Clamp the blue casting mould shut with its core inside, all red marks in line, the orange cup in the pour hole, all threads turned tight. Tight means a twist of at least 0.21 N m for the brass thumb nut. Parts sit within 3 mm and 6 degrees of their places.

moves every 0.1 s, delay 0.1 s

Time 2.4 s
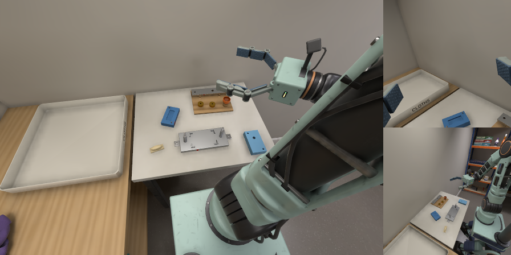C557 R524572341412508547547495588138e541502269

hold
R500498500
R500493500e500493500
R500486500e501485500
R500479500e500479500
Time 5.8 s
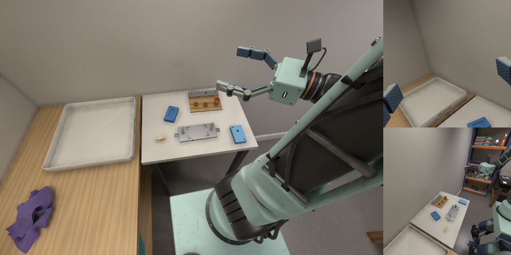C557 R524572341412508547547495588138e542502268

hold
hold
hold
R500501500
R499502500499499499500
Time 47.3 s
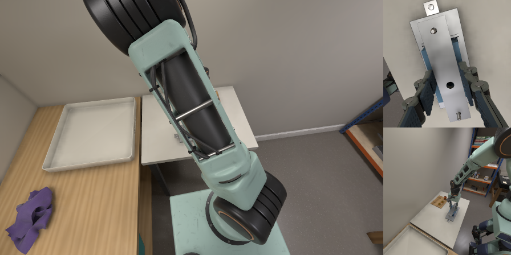C557 R506663357503600501484500599037e485524304

hold
hold
hold
hold
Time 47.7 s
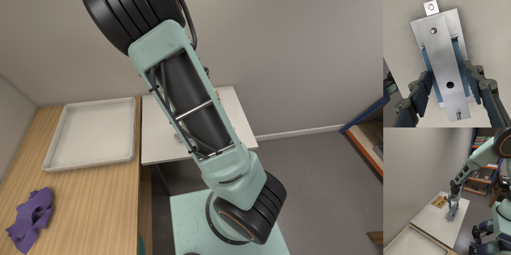C557 R506663357503600501484500599052e484525304

hold
R501492501501499500500
R503484503502497500503
R509478511506488501500
R515478521510478500500
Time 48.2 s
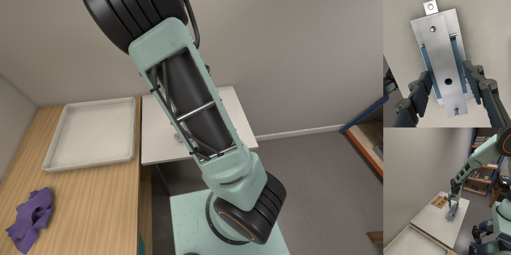C557 R506659358503600502482498598054e486522302

R521485530513470498500
R523494534515466496500
R525499535514466494500
R525501534512467492500
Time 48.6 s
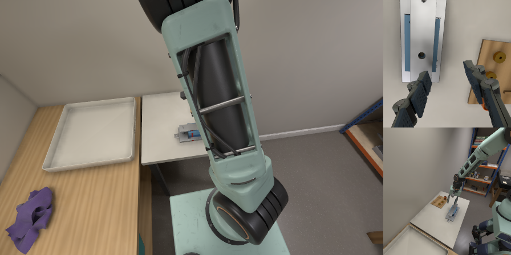C557 R516653371501597524439482577055e504515303

R525503535510465490500
R528505537508463487500
R528507538505464486500
R524510534503469487500
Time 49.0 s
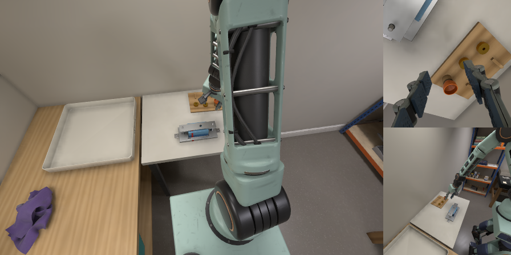C557 R525654385500594535409485539055e517516310

R518513528502476489500
R511514518502486493500
R504511509501494497500
R501505503
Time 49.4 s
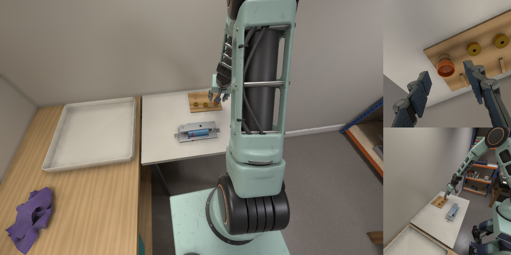C557 R533660397501592539400500504055e526523320

hold
R500500500
hold
R500502501
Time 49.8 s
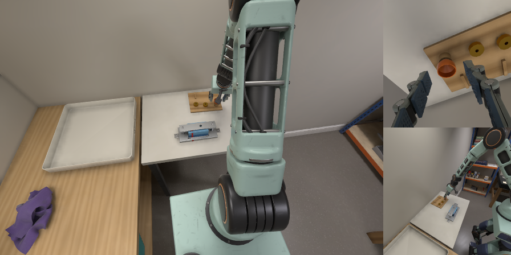C557 R533661398502592539400500503055e526523321

R501506503
R501511505
R501514507
R501513506
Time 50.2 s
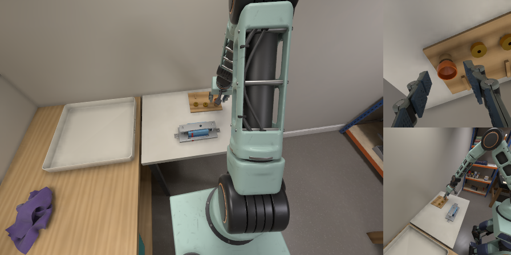C557 R534665400502592539400500503055e527526324

R501511505
R500507504
hold
R500500500
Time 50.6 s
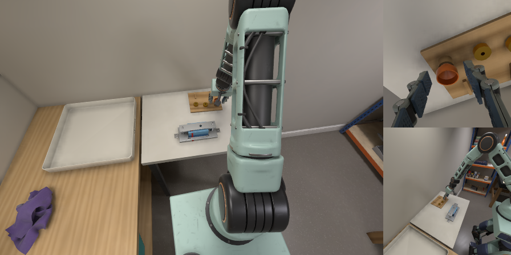C557 R534668401502592539400500503055e528529327

hold
hold
R500500500500500500474
hold
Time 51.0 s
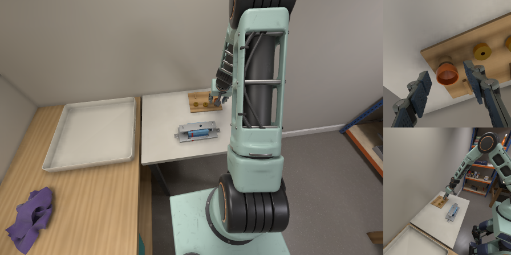C557 R534668401502592539400500503054e528529327

hold
hold
hold
hold
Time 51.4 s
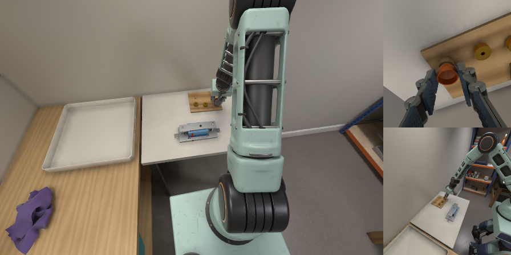C557 R534668401502592539400500503032e528529327

R500497500500500500496
R500491500
R500483500
R500475499
R498468495
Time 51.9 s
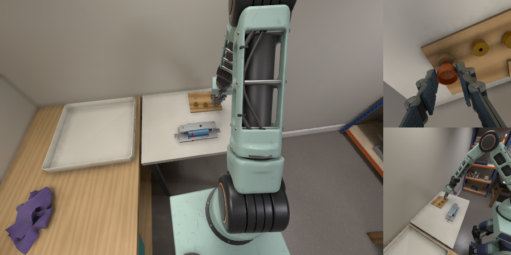C557 R534664401501592539400500503032e527527324

R492465485
R486469474
R480482463
R477494456
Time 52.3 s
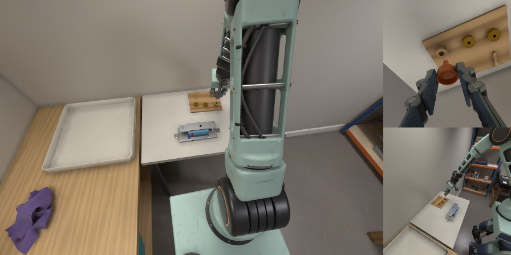C557 R531650395501592539400500503032e522517313

R475498454
R475498453
R475499453
R476500455499500501500
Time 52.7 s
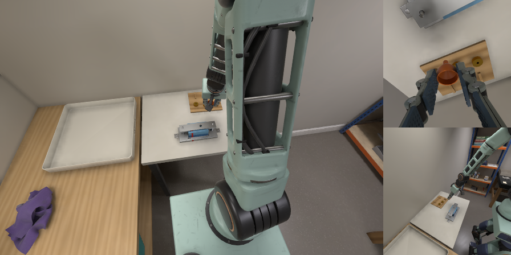C557 R519648373502592540400501503032e515508296

R478502459
R483505468499499500500
R490511482
R496513493
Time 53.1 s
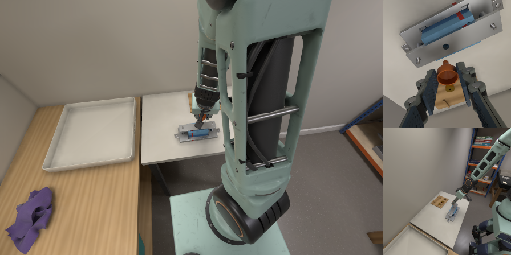C557 R511649357501592539400500502032e512507290

R499508498
R499502499
hold
hold
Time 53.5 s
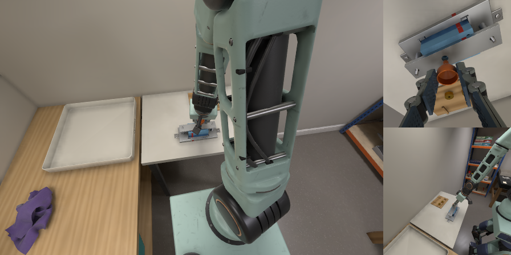C557 R510652356501592539400500502032e513507292

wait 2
R501500500
hold
R501500500
hold
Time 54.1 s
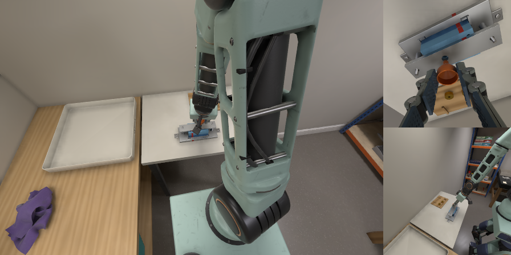C557 R510652356501592539400500502032e513507292

hold
R500504499
R500509499
R500510500
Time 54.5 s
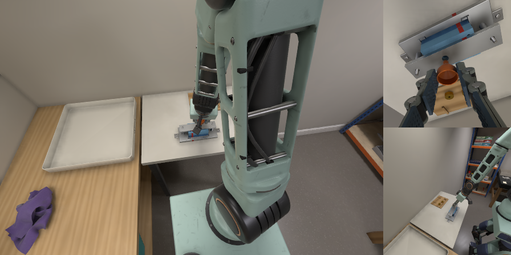C557 R510653356501592539400500502032e513508294

R499508500
hold
R500501500
hold
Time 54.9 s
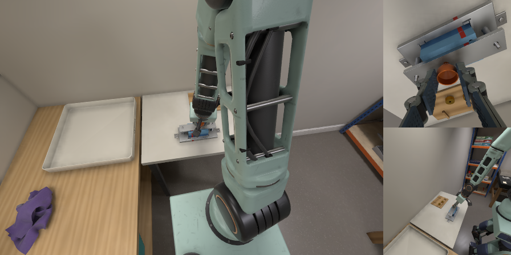C557 R510656356501592539400500502032e514509297

hold
hold
R501501500
R501503500500500499500
R501505500
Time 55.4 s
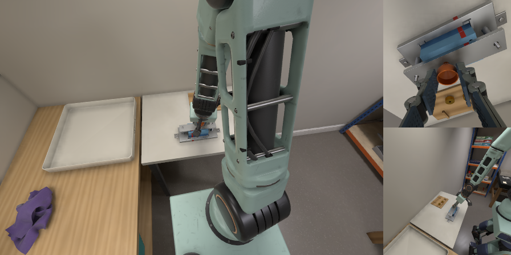C557 R510656356501592539400500502032e514509297

R500505500
R500504500
R500502500
hold
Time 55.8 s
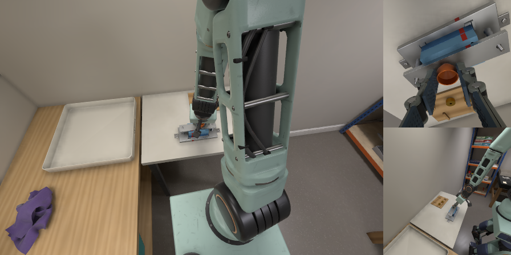C557 R510658356502592539400501502032e513510299

hold
R500502500500500500515
hold
hold
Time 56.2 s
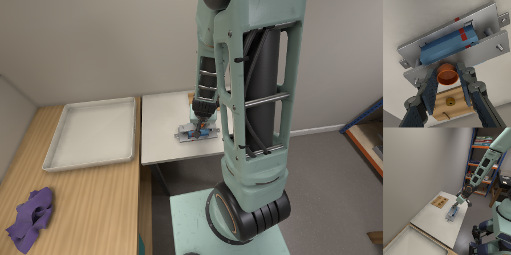C557 R510658356501592539400501502035e514510299

hold
hold
hold
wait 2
R500491500499499500500
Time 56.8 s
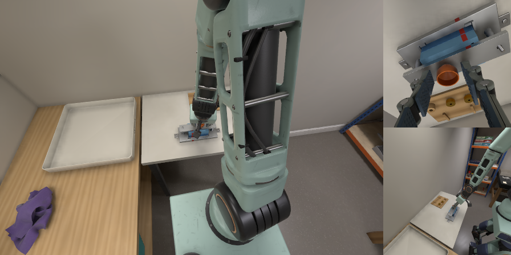C557 R510658356502592539400501502047e514510299

R499482503497495499497
R498478515496483495500
R497480530496469490500
R497488542497458487500e500505514
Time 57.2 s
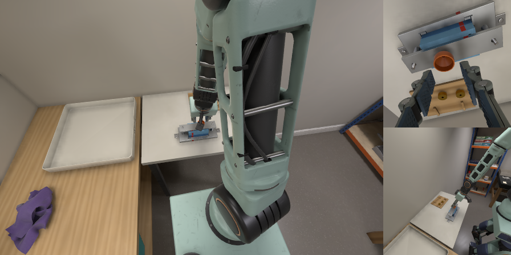C557 R509650362499594535403508477044e512508294

R497497547497453486500e505512529
R496506548495452487500
R496512548492452487500
R496517547488453488500
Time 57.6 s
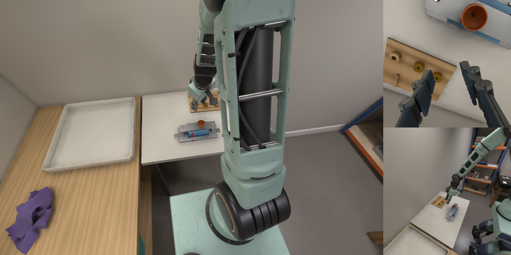C557 R507652383497597524445519419044e515516309

R496521545486454490500
R497524541486458493500
R497524533488466496500
R497521521493478498500
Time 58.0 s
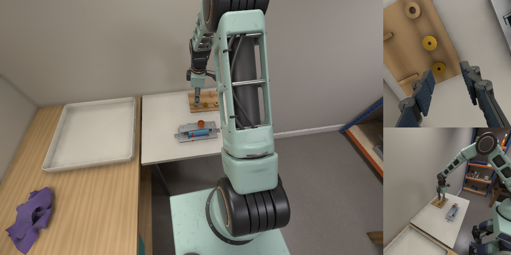C557 R505662400500600502504502400044e518535331

R498517510498490500500
R500508503
hold
hold
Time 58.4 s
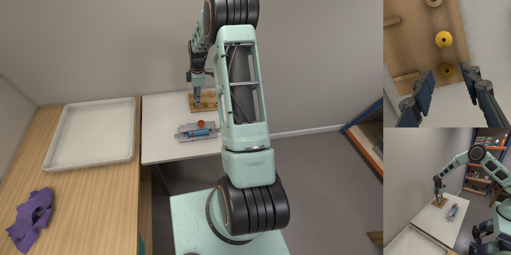C557 R505667402500600500513500401044e519541335

R499500500
hold
R499500500
R499500500
hold
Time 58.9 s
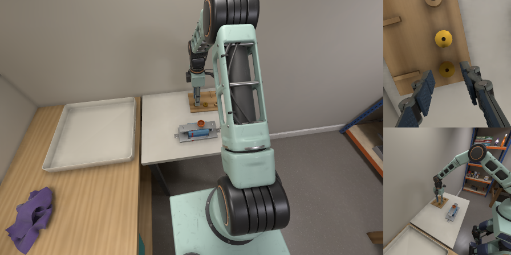C557 R505667402500600500513500401044e519540335

hold
R499505501
R498511501
R498514501
R499515500
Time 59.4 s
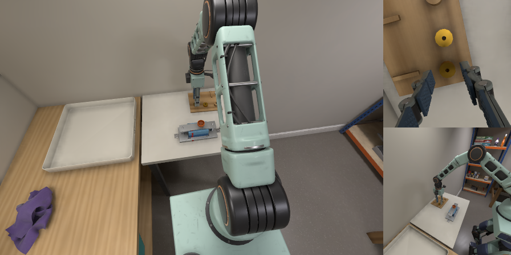C557 R504669403500600500513500401044e518542336

R500512500
R500509500
R500504500
hold
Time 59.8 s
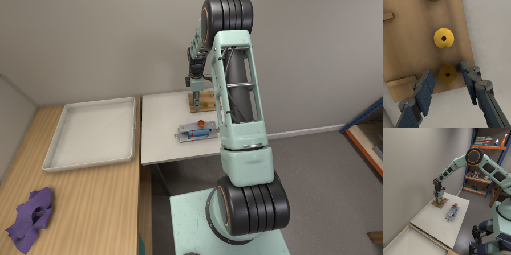C557 R504674403500600500513500401044e518545338

R500500500
hold
R500500500500500500460
R500500500500500500460
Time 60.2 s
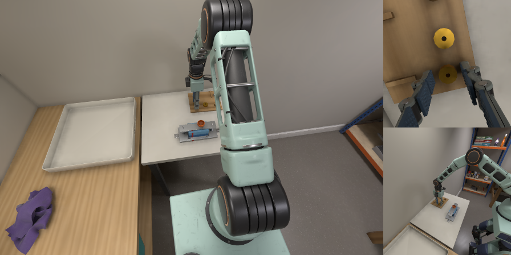C557 R504674403500600500513500401043e518545338

R500500500500500500460
R500500500500500500467
hold
hold
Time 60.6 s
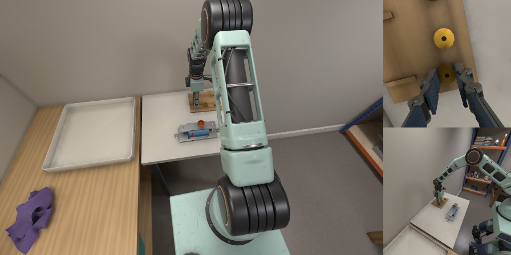C557 R504674403500600500513500401025e518545338

R500499500
R500491500
R500480500
R500467499
